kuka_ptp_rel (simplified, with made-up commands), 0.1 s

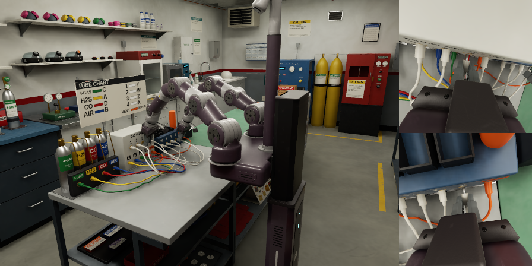R joints 17 64 -7 81 12 16 -28, 640 -352 63, 43 -7 -90, -1 -100 8, 14. L joints -20 54 4 69 1 27 22, 641 -29 133, 41 -16 -90, 0 -98 18, 15. Torso joints 755. Base. Camera -385 1137 623, 49 -83 -28, -86 -50 -2

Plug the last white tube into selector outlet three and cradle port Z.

R: PTP_REL {A1 -0.10, A2 0.41, A3 -0.17, A4 -0.74, A5 -0.49, A6 0.47, A7 0.58}
R: GRIP(0.5)
L: PTP_REL {A1 0.10, A2 0.48, A3 -0.19, A4 -0.67, A5 0.08, A6 0.39, A7 -0.15}
L: GRIP(0.4)
